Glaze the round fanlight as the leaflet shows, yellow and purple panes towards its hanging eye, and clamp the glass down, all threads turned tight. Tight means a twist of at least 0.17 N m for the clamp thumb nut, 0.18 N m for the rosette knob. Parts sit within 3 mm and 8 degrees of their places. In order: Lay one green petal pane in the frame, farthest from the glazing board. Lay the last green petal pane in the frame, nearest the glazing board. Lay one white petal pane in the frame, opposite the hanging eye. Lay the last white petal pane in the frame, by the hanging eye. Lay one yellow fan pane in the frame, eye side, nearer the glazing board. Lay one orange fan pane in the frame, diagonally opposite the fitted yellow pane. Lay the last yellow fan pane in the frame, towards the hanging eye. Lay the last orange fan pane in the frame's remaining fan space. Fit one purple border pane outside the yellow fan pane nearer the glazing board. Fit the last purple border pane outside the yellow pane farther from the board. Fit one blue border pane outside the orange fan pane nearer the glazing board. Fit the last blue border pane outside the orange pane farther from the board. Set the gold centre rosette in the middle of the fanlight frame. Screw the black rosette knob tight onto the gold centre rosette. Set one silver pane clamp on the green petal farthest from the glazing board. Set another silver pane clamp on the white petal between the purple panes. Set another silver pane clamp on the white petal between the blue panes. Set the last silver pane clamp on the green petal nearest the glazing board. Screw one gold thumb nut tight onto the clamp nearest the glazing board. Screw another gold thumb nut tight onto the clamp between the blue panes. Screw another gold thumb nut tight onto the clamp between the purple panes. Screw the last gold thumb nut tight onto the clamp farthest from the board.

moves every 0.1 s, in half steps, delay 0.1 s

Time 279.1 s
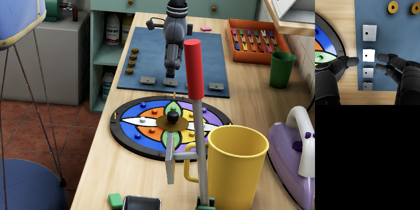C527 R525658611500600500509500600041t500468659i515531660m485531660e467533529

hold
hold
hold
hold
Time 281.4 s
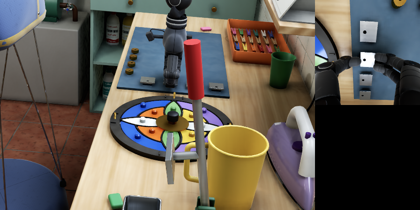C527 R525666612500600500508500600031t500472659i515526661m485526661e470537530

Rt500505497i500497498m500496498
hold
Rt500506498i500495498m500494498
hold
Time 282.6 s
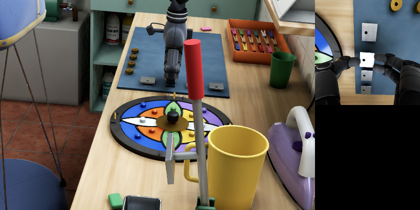C527 R525660610500600500508500600031t500471659i515525660m485525660e467534529

R496466414e439488448
R494478391e431500439
R493484378e425506437
R494484375e425508442
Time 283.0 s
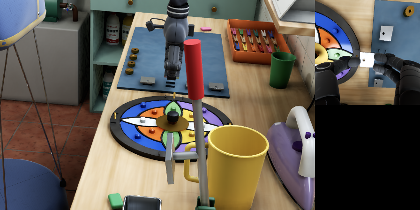C527 R525653594500600500508500600031t500471659i515525660m485525660e455530519

R494484375e427510445
R494488375e431512450
R495494377e436516454
R494502375e441518461
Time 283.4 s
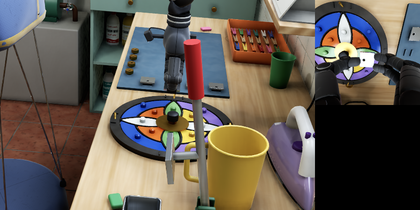C527 R524650567500600501508499600031t500471659i515525660m485525660e439532507

R493506374e445518466
R493508374e450522468
R494508375e457520473
R495512382497500499500e466524478
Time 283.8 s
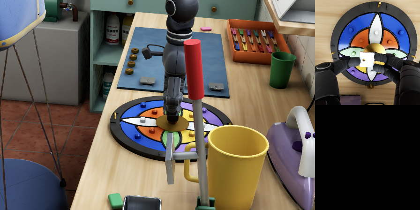C527 R523652539500600501508499600031t500471659i515525660m485525660e426536499

R494514391e469522481
R494522419e483520488
R497526451
R499524478
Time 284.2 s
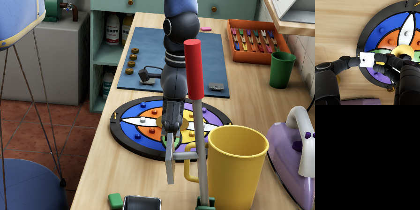C527 R522656517500600501508499600031t500471659i515525660m485525660e419540495

R500518496
R499508503
hold
hold
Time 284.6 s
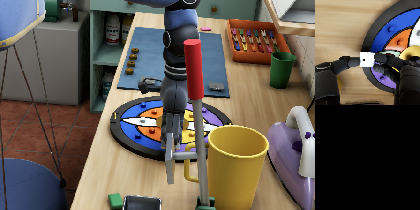C527 R522661513500600500508500600031t500471659i515525660m485525660e420542494

hold
hold
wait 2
R499498503500498500500
hold
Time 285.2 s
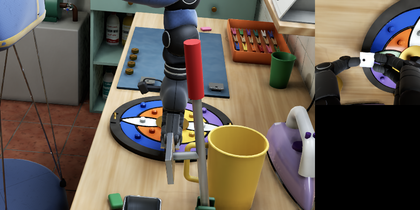C527 R522661513500600500508500600031t500471659i515525660m485525660e420542494

R500500504
R502502504
R501504502
R499504503
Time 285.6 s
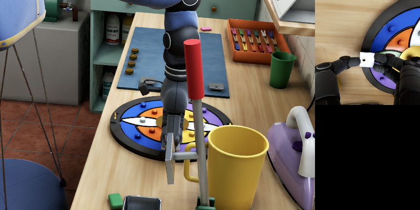C527 R522662514500600500507500600031t500471659i515525660m485525660e420542494

R497504503
hold
hold
R499498503
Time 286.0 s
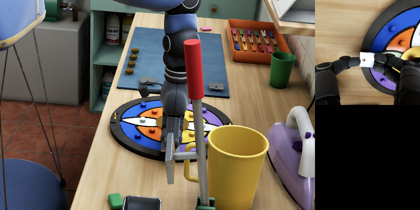C527 R522663514500600500507500600031t500471659i515525660m485525660e420543494

hold
hold
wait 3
R498500501
R498504501
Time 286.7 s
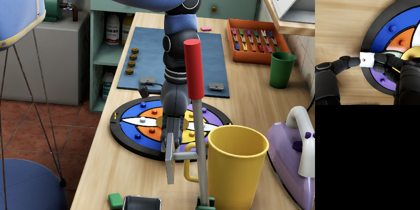C527 R522663514500600500507500600031t500471659i515525660m485525660e421543494

R499510503
R499512503
R499508503
R497502503
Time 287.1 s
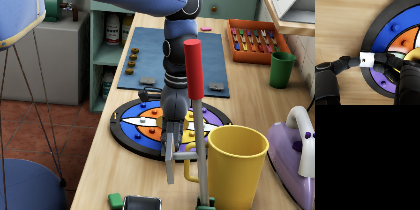C527 R522666513500600500507500600031t500471659i515525660m485525660e421544494

hold
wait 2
R498500501t500503498i500498499m500497499
Rt500500501i500499500m500499500
Rt500498500i500502500m500501500
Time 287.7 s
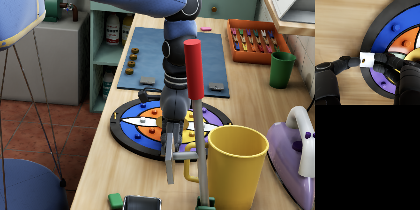C527 R522666514500600500507500600031t500471658i515525660m485525660e421545494

Rt500497500i500503500m500503500
Rt500495500i500505500m500505500
hold
Rt500498500i500503500m500503500
hold
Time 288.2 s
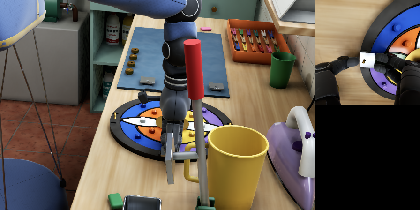C527 R522667513500600500507500600039t500467659i515529660m485529660e421545494

Rt500501500
Rm500501500
R499496503
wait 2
R499486503
R499474503
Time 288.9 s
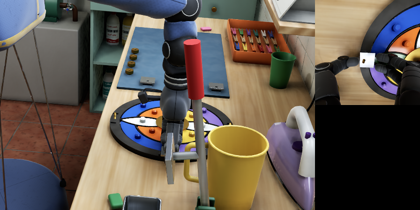C527 R522667513500600500507500600040t500468659i515530660m485531660e421545494

R500458504e497482503
R502448510
R510448531
R520456555
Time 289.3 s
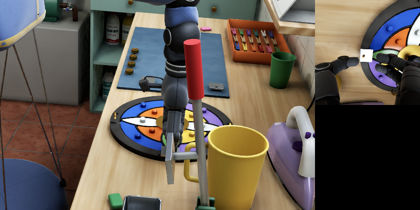C527 R523658515501600500507500600040t500468659i515530660m485531660e420541494

R532468584e549482526
R541478606e567480536
R545484618e574482541
R545484618e575486545
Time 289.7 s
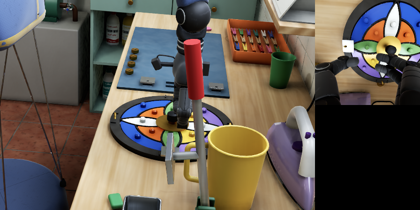C527 R530652533500600500507500600040t500468659i515530660m485531660e429536500

R544486616e574488548
R545486618e576490551
R545492618502498499500e577496553
R545498618e576500556
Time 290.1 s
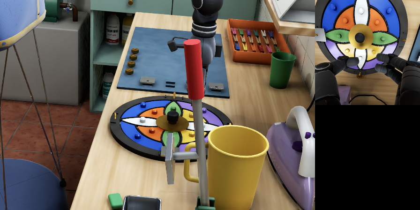C527 R540650558500600500507500600040t500468659i515530660m485531660e445532511

R544504616e578504561
R545508618e577508564
R546508617e577510568
R545510618e576514571
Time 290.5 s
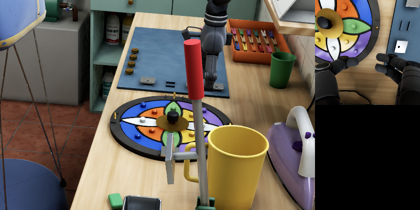C527 R550652583500600500507500600040t500468659i515530660m485531660e462531524

R541510611499500494500e564514563
R535516603500500491500e553518553
R526522576500500491500e535520534
R515526548501500493500
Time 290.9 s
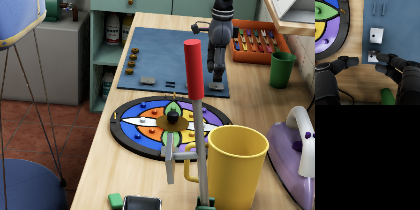C527 R559655605503600500507500600040t500468659i515530660m485531660e476533539

R507524521
R501518506
R498508501
hold
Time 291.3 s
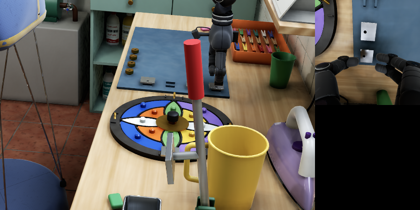C527 R560660609505600500507500600040t500468659i515530660m485531660e479537542

hold
hold
hold
hold
R498498501
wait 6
R498500501499500498500
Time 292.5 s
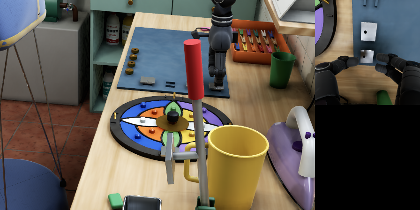C527 R560661609506600500507500600040t500468659i515530660m485531660e479537541

R498506501
R498512501
R498516501500502500500
R498516501
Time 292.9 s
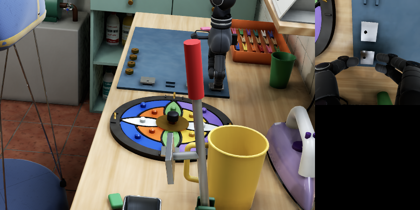C527 R560663609506600500507500600040t500468659i515530660m485531660e479538541

R498512501
R499506503
R499502503
R499500503
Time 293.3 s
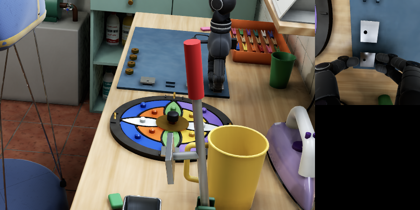C527 R560666609506600500507500600040t500468659i515530660m485531660e480540541

Rt500505500i500496500m500496500
Ri500495500
Rt500505500m500495500
Rt500503500i500495500m500496500
